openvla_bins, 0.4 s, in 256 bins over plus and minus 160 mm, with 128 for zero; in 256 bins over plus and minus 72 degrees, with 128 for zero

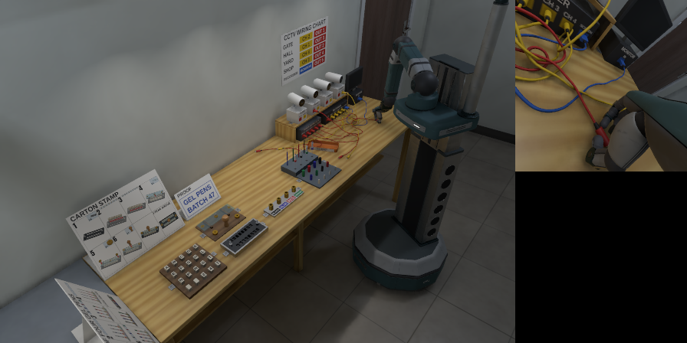R 781 -325 2466, 9 80 60, -6 -59 80, 7, tips 18 31 106, 18 62 107, 6 44 74. Base. Camera 1243, -6 -80 -59

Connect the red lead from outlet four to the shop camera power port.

128 128 128 128 128 128 0 128 131 128 129 125 128 128 128 128 128 128 128
